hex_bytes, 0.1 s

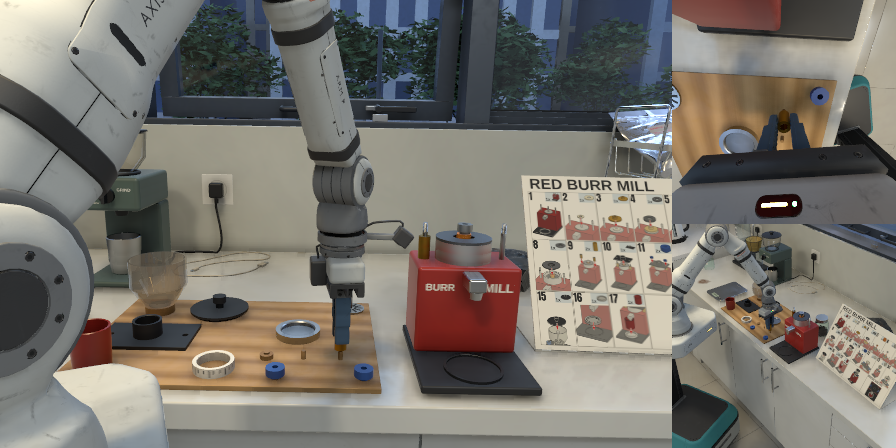R 12 305 668, 0 100 1, 13 1 -99, 17. Base. Camera 1158, 0 21 98, 100 -2 0

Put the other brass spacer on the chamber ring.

7FF8027EC800800800EE0800800800
